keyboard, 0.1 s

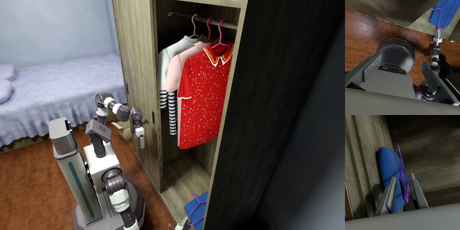R 115 1498 774, 57 -1 82, -1 -100 -1, 29. L -227 903 992, 0 100 0, 51 0 -86, 104. Camera 1661, 0 57 82, 100 0 0

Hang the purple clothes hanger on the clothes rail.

R> d4 f1 w6 x1
